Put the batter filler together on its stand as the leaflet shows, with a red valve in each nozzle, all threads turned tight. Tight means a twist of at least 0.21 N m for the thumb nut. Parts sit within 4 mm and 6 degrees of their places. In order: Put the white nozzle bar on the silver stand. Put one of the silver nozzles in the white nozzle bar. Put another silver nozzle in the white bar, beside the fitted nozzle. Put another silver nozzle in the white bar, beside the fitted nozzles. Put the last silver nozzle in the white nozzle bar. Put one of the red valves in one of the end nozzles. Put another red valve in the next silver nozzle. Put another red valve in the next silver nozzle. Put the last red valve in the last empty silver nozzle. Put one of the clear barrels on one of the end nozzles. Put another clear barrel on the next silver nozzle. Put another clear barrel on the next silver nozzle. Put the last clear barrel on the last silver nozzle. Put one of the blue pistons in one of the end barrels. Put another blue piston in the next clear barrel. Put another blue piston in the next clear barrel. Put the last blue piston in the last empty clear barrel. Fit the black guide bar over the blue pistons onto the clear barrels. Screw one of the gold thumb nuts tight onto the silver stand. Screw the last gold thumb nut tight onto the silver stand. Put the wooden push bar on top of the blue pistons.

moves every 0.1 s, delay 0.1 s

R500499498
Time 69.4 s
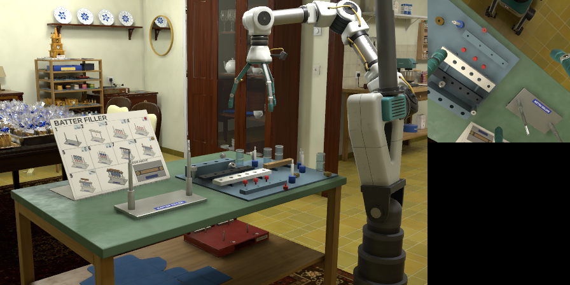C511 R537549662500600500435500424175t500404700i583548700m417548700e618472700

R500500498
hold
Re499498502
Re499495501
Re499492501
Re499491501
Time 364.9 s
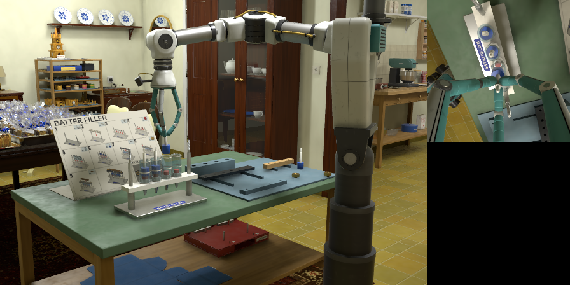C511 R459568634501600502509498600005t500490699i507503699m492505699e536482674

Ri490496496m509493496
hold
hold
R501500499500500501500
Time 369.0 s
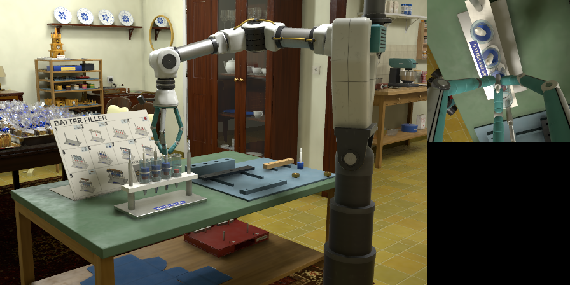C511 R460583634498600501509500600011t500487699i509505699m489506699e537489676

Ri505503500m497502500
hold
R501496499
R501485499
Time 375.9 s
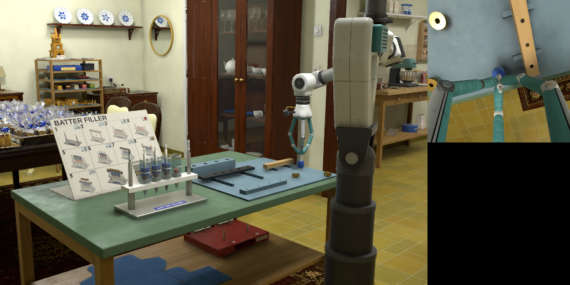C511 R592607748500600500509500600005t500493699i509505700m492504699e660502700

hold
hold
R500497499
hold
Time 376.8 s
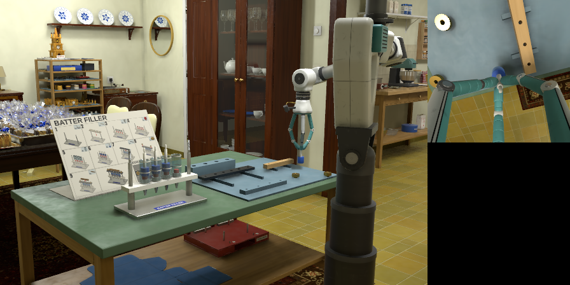C511 R591602748500600500509500600005t500493699i509505700m492504699e662502699

R457469460
R449473454
R446476451501500500500
R446477450
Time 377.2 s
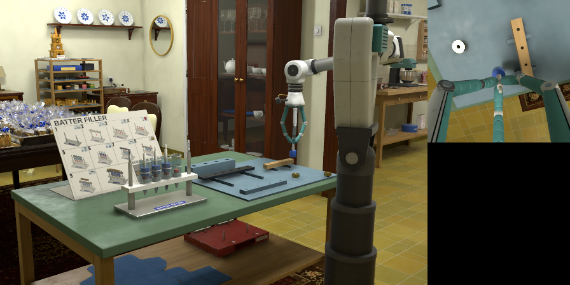C511 R579593738500600501509499600005t500493699i509505700m492504699e659500701

R446477449
R446477449i488494495m511496496
R445477449
R445477450
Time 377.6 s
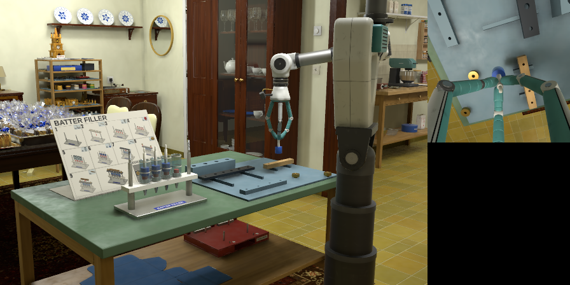C511 R562586723500600502509498600005t500493699i509505700m492505699e649498706

R446477450
R446477450
R446477449500500501500
R446477449
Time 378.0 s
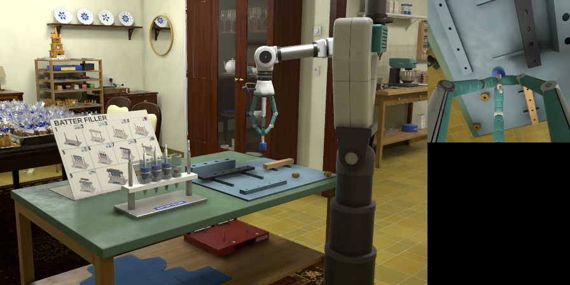C511 R545579707500600502509498600005t500493699i509505700m492505699e632494711

R445477449e438472503
R446477450e435468499
R445476450501500500500
R446476450
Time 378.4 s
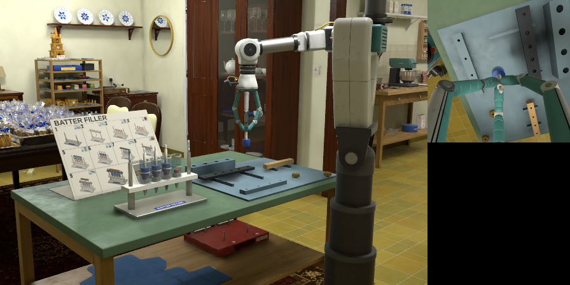C511 R527573692499600502509498600005t500493699i509505700m492505699e612488713

R446477450
R446477450
R446477450500500501500e437485480
R446477450e438484476
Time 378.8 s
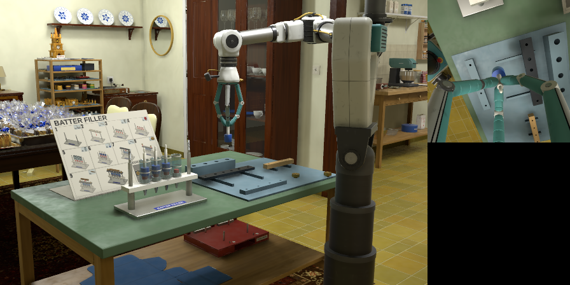C511 R510566677500600503509497600005t500493699i509505700m492505699e590481709

R446477449
R446477449501500501500
R446477449
R446477450
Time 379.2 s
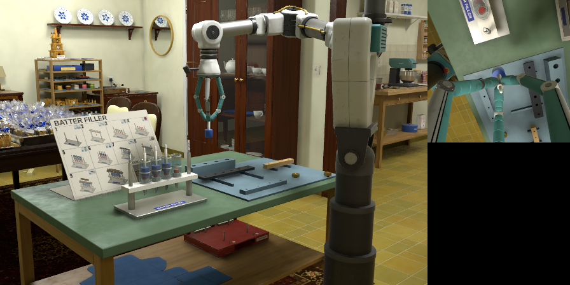C511 R492559662500600503509497600005t500493699i509505700m492505699e570475701

R447478450
R452487455
R459499461
R472520473e472509477
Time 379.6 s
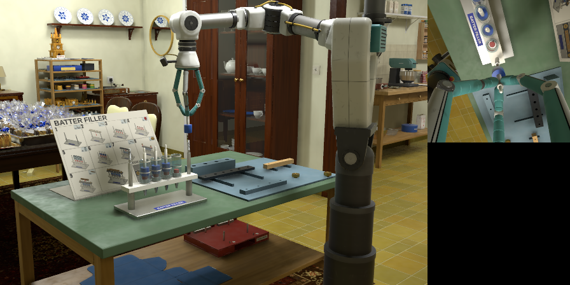C511 R475552646500600504509496600005t500493699i509505700m492505699e552473688

R485538485501500502500e482517488
R495544493e490519496
R499539497
R501525499
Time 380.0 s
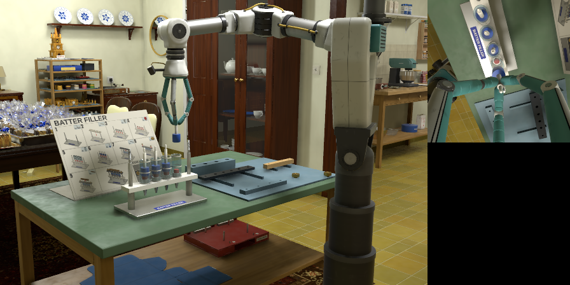C511 R468561640499600504509496599005t500493699i509505700m492505699e544477682

hold
hold
Rt500506498i487495495
hold
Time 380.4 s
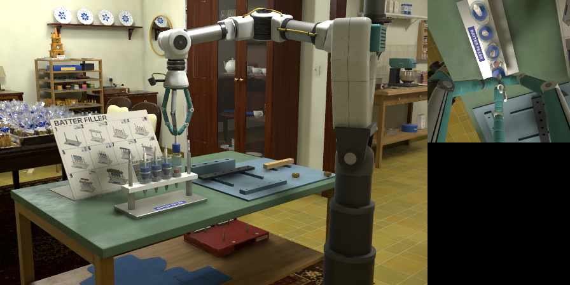C511 R468568640498600504509496599005t500493699i509505700m492505699e544480683

hold
R500500497
R500502497501500499500
R500504496
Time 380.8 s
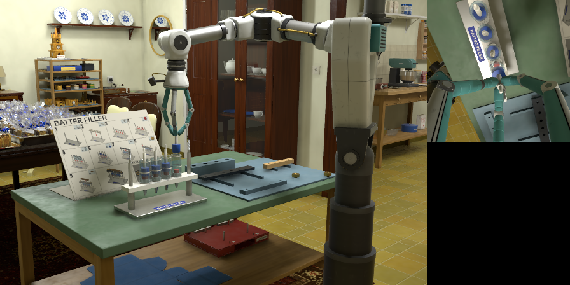C511 R468568640498600504509496599005t500493699i508505700m492505699e544480683

R500506497
R501508498
R501511498
R501516499
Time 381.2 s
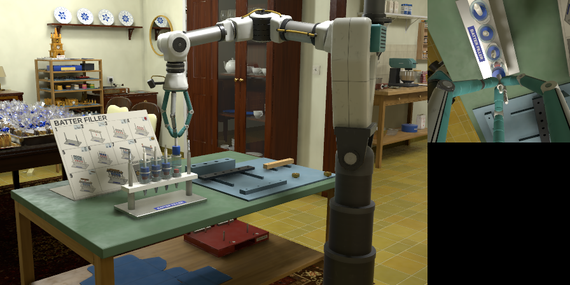C511 R468570640499600505509495599005t500493699i508505700m492505699e543481682

R501522498
R500525499
R500525498
R500521498
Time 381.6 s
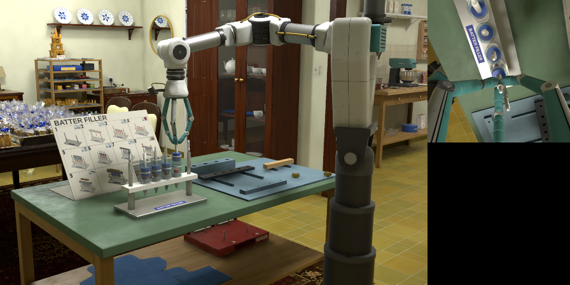C511 R468576640499600505509495599005t500493699i508505700m492505699e542484681

R501515498
R501508499
hold
hold
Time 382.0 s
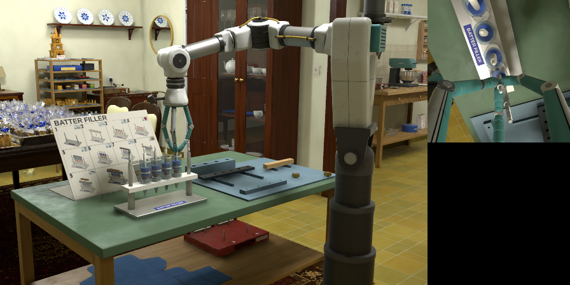C511 R468582640499600505509495599005t500493699i508505700m492505699e542487681

hold
Ri487493494
hold
Rt500504499i490495496m509497497
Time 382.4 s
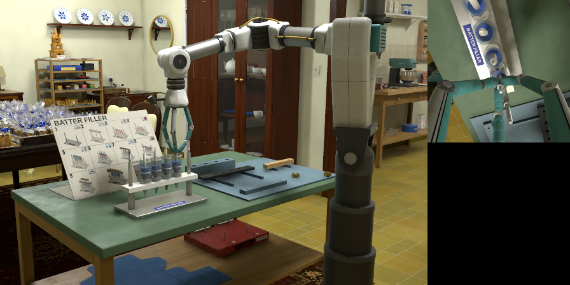C511 R468583640499600505509495599005t500493699i508505699m492505699e542487681

Rt500501500i497499499m503499499
Rt500499500i500501500m499500500
Ri501501500m499501500
Rt500498500i501501500m498501500
Rt500498500i502501500m498501500
Rt500494500i504503500m496503500
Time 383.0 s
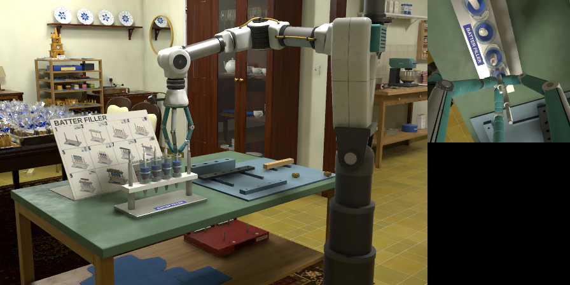C511 R468583640499600505509495599010t500491699i510506700m489506700e542487681

Rt500493500i505502500m496502500
hold
Rt500497500
R500497498
R500485498
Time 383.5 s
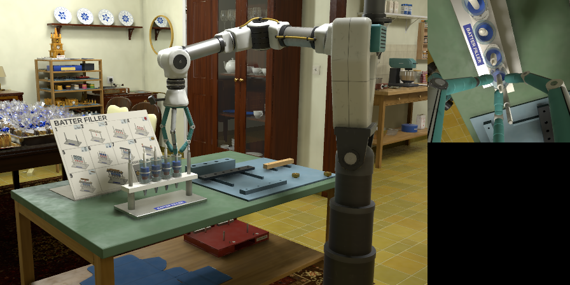C511 R468583640499600505509495599021t500483699i515509700m485508700e542487681

R499472500
R495463507500498500500
R491462517500495500500t500499500m499501500
R489470529500492500500
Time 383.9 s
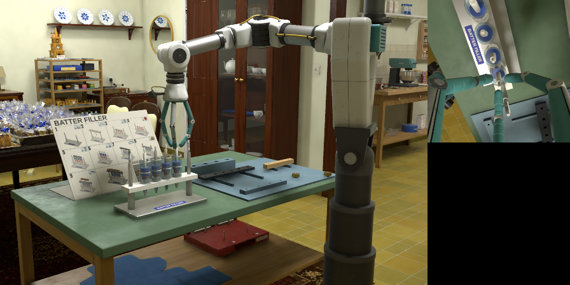C511 R467576640499600505509495599022t500483699i515509700m485508700e542484682

R492480537500490499500t500497500i502501500m498501500
R502493545500488499500t500497500i503502500m497502500
R513504548499486499500m498501500
R526517551499485500500t500496500i504503500m496502500e533510531
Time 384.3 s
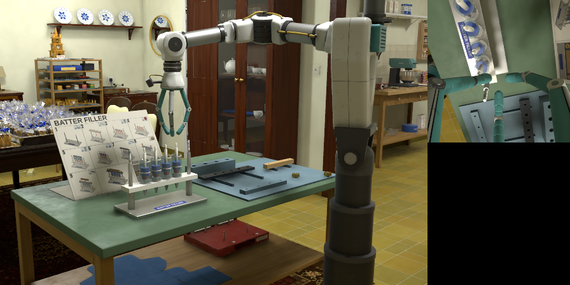C511 R464569651499600505499495600026t500480699i517510700m483510700e545482684

R534525552499484500500t500498500i502501500m498501500e540511534
R539530553500484500500t500494500i505503500m495503500
R541532553500484499500t500498500i502501500m498501500
R541532552499484499500t500494500i506503500m494503500
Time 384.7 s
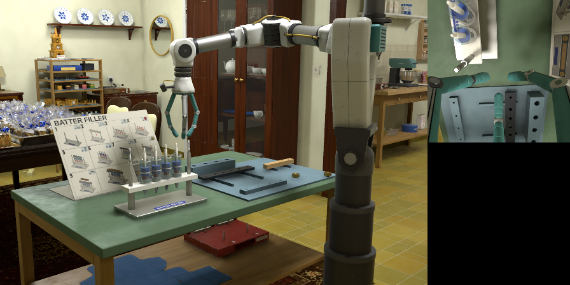C511 R473576667499600503482497598035t500476699i521512700m479512700e557485694

R541532553499484499500t500498500i502501500m498501500
R541532552499484500500t500493500i506504500m494504500
R542533553500484499500t500498500i501501500m498501500
R542532552500484499500t500493500i506503500m494504500
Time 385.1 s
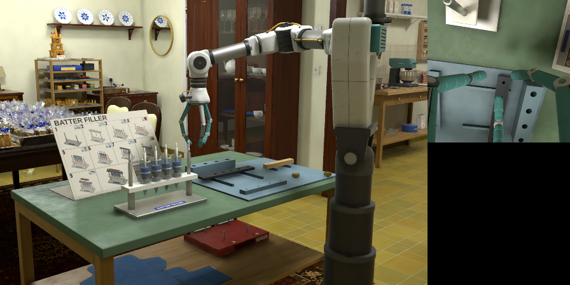C511 R486586684499600502465498594046t500470700i526515700m475514700e571491703

R542532552500484499500t500498500i502501500m498501500e540516515
R541532553500484500500t500493500i506504500m494504500e539513513
R541533552499484500500t500498500i502501500m498501500
R538534549499484500500t500494500i506504500m494503500
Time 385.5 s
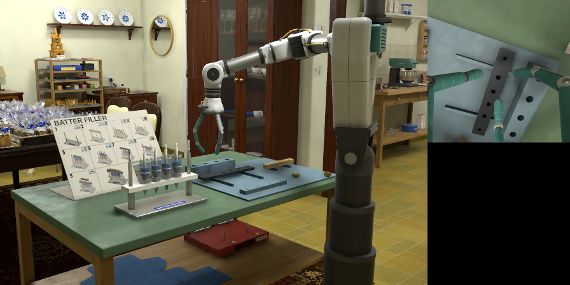C511 R499597701499600501449499586057t500465700i530517700m470518700e584496709

R534536542500486499500t500496500
R523535528500490499500
R513531515
R505521505
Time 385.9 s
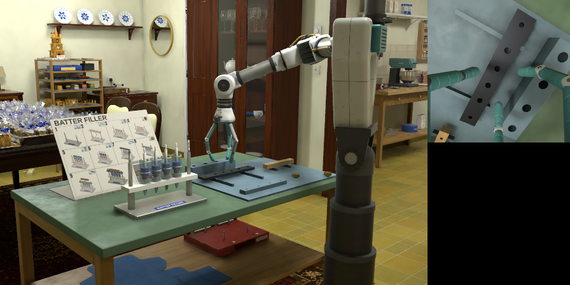C511 R510609716500600500436500577069t500459699i536521700m464520700e592501711

hold
hold
hold
hold
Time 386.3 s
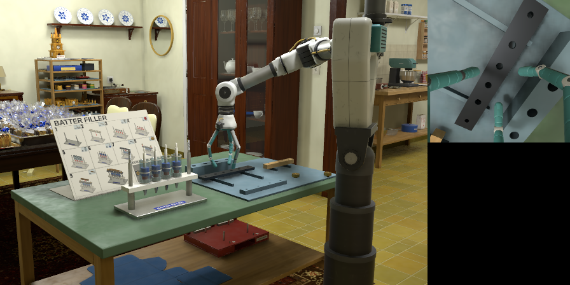C511 R511614717500600500435500576070t500459699i536521700m464520700e592503710

R500506498
R501513497
R501518497
R500518498
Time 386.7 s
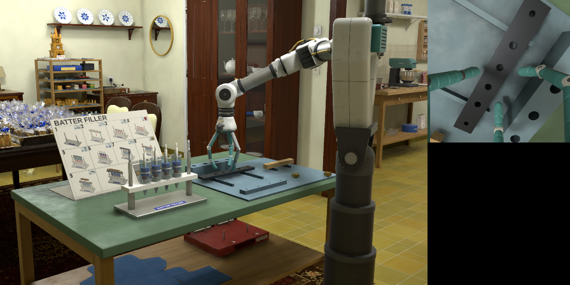C511 R511617717500600500435500576070t500459699i536521700m464520700e591504710

R500513498
hold
hold
Rt500503500i497498500m503499500
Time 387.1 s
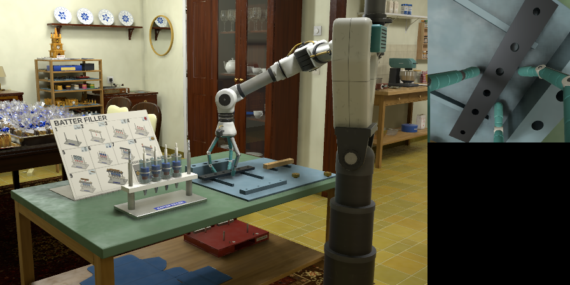C511 R511621717500600500435500576070t500459699i536521700m464520700e590506710

Rt500505500i495497500m505498500
Rt500505500m505497500
Rt500505500i495497500m505497500
Rt500505500i495497500m505497500
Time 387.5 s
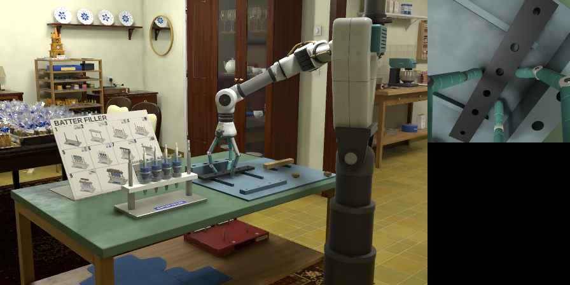C511 R511621717500600500435500576060t500464700i531519700m469518700e590506710

Rt500505500i495497500m505497500
Rt500499500i495497500m505497500
Rt500499500i495496500m501499500
Ri495496499
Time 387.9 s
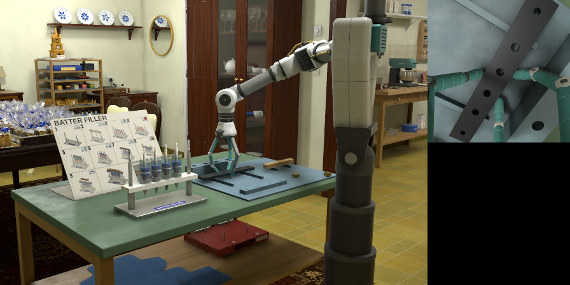C511 R511621717500600500435500576051t500465700i526516700m474516700e590506710

Rt500504499i497498499m504497499
Rt500509498i492495497m510494497
Rt500514497i488491496m515491496
Rt500515497i487489496m513490496
R501495498t500516497m509489497
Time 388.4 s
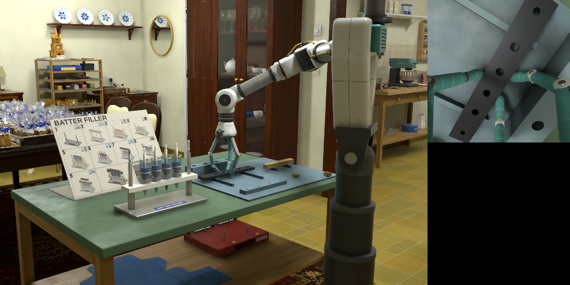C511 R511621717500600500435500576043t500466699i520515699m480515699e590507710

R501491498t500515497i493489497m505489498
R501483499t500514497i495488497
R500477499i496488497m504488497
R500479499
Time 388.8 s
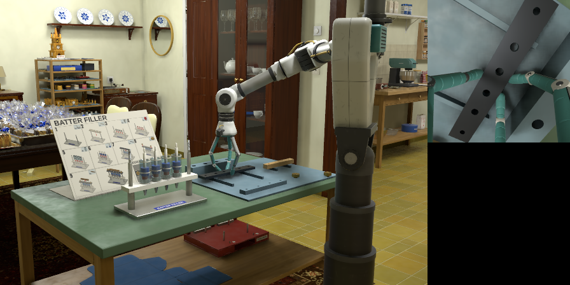C511 R511620717500600500435500576039t500466699i517514698m483514699e591506710

R500485498t500515497i497488497m503488497
hold
Ri490492496m510492496
hold
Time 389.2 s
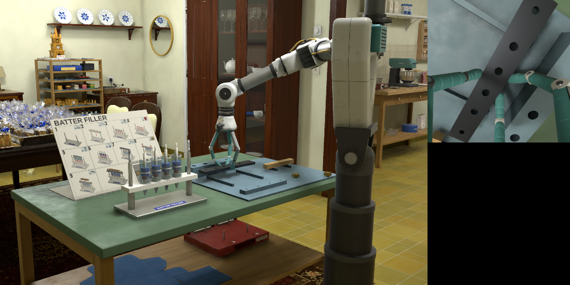C511 R511615717500600500435500576039t500465699i518512698m482512698e592504710

hold
Ri494491498m506491498
R500495498
R498481495i495490498m504490498
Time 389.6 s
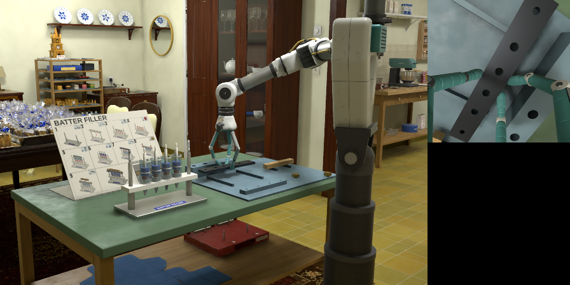C511 R511615717500600500435500576036t500465699i514513697m486513697e592504710

R494465491e501485501
R485456479i496489497m504489497
R476456467
R467461456
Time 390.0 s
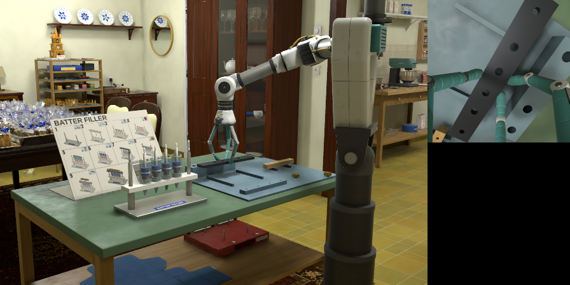C511 R509607715500600500435500576036t500465699i514513698m485513698e592500711

R461464449499500499500
R458466446
R457467444499500499500i497489498m503489498e456487485
R457468444
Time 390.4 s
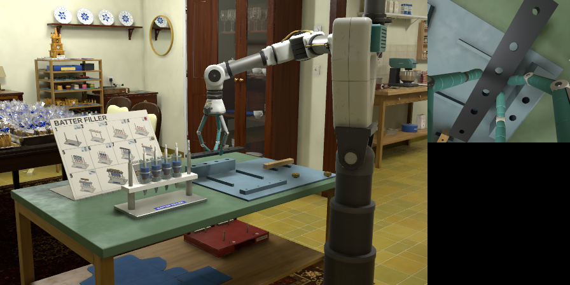C511 R498596701500600500435500576036t500465699i514513698m486513698e582496708

R456469444
R457469444
R456468444
R457468444499500499500i498488498m503489498
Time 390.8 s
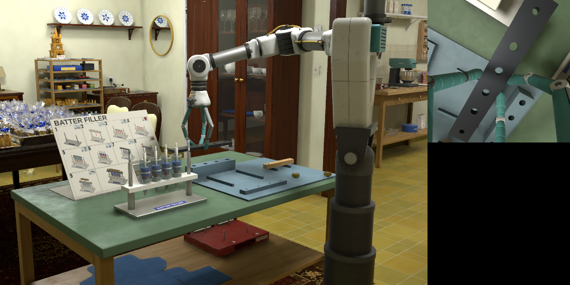C511 R484587684501600499435501576036t500465699i515513698m485513698e568492702

R457468444
R457469444
R457469444
R457468443m501489498e456489458
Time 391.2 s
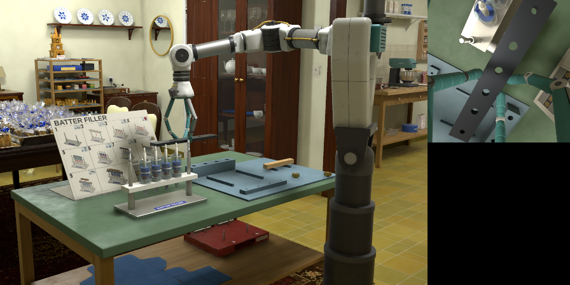C511 R470578667502600499435503576036t500465699i515512698m486512698e553489692

R458468444e456488454
R458469445500500500500
R460475448
R470495459
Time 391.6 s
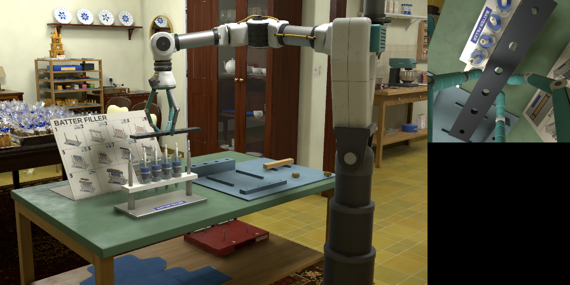C511 R456568650503600498435503576036t500465699i515512698m485512698e539485678

R481514474i499488498m500489498
R492520487
hold
hold
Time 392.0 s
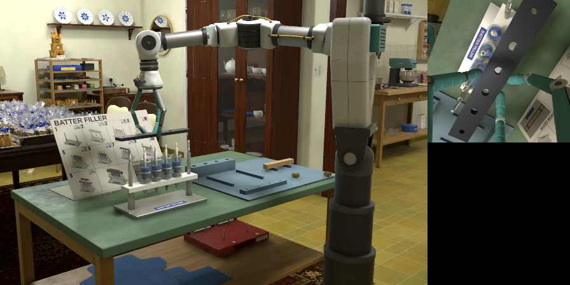C511 R448570639503600498435503576036t500464699i515512698m485512698e531488668

hold
hold
hold
R506499493
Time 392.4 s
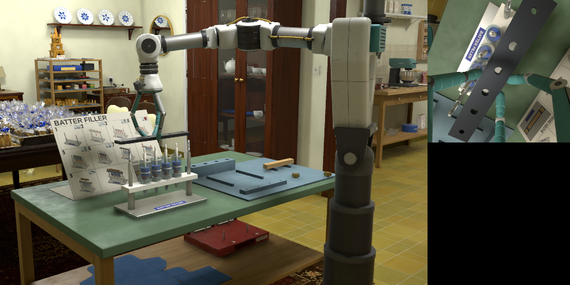C511 R448571639503600498435503576036t500464699i515512698m485512698e531488668

R511499487
R516499481
R517499480499499499500
R514500483
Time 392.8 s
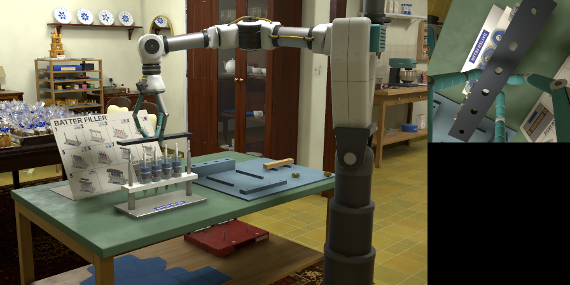C511 R451572636502600498435503576036t500464699i515512698m485512698e532488669

R509501488
R505503493
R503504496
R502506498
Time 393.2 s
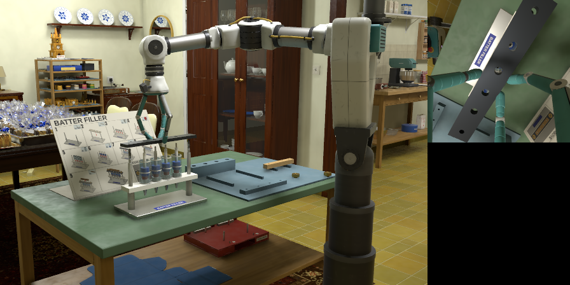C511 R454573632503600497434504575036t500464699i515512698m485512698e532488670

R501507499
R501510499
R501512498
R501513498
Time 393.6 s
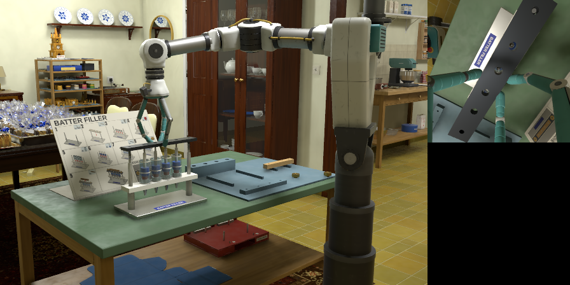C511 R454576632503600497435504575036t500464699i515512698m485512698e532489670

R501511498
hold
R501502499
hold
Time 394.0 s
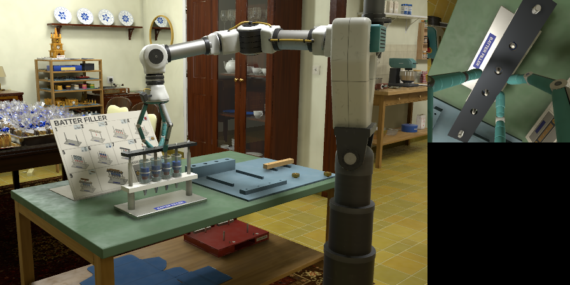C511 R454579632503600497434504575036t500464699i515512698m485512698e532491670

hold
R500497499
R500496498
R501495498
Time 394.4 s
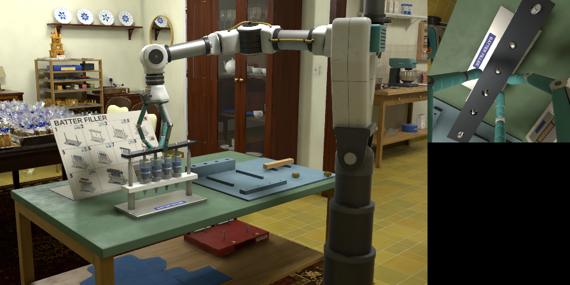C511 R454579632503600497434504575036t500464699i515512698m485512697e532492670

R501496498
hold
hold
R501497500499500502500
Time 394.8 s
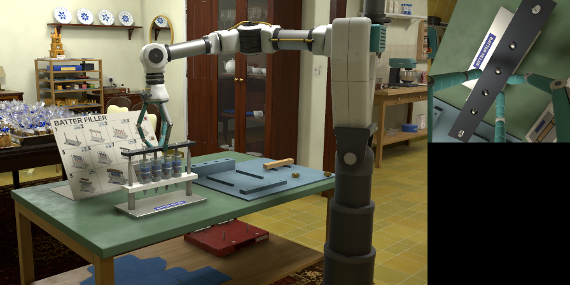C511 R454579632503600497434504575036t500464699i515512698m485512698e532491670

R501495500499501503500
R501492500499501503500
R501491499
R501494499
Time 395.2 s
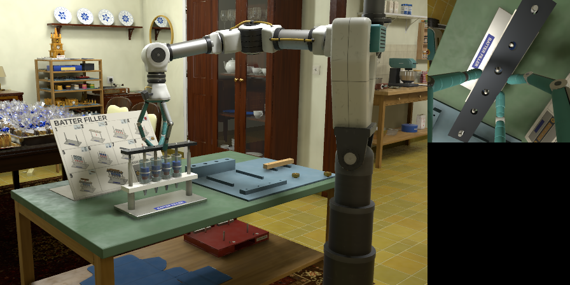C511 R454578633501600496435503576036t500464699i515511698m485512697e533491672

R500499499
R501504499
R501507499
R501506499
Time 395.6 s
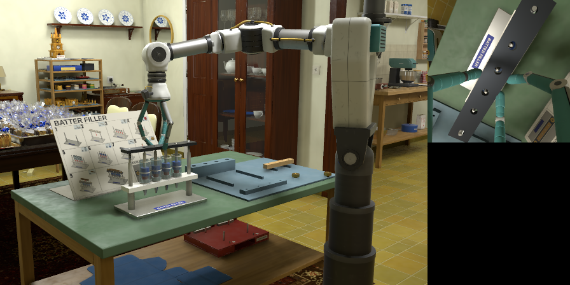C511 R454578633500600496435503576036t500464699i515511698m485511698e534491672

hold
hold
hold
hold
R500501498502500498500
